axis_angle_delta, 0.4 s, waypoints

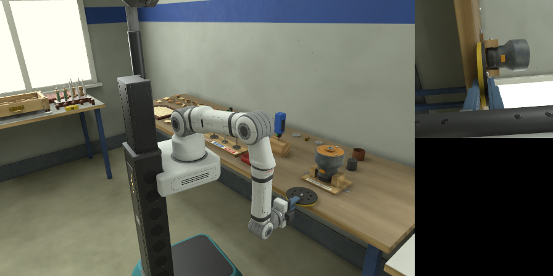R 340 -381 766, 98 22 0, 0 0 100, 12. Base. Camera -446 -1103 1484, 44 81 -39, 87 -49 -4

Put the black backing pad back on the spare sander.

position: 0.0 0.0 0.4; gripper: 0.0
base: 0.0 0.0 -0.1
